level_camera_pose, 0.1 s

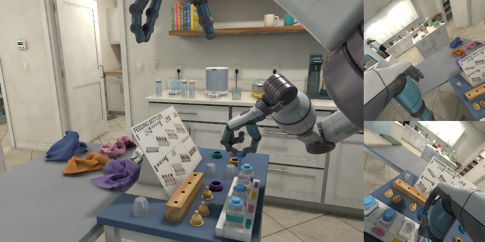R 192 355 912, -1 100 0, -94 -1 33, 7, tips 24 37 134, 27 74 136, 9 56 79. L -13 -32 602, 0 100 0, 96 0 -29, 119, tips 22 14 152, 30 -130 154, 6 -130 154. Base. Camera 535, 0 25 97, 100 2 0
R548589478499600500406499533007t500500500i500500500m500500500 L497492400500600500596500471119t500500500i500500500m500500500 B500500500

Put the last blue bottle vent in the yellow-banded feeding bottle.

R552594475500600500406500533000t501506498i501494498
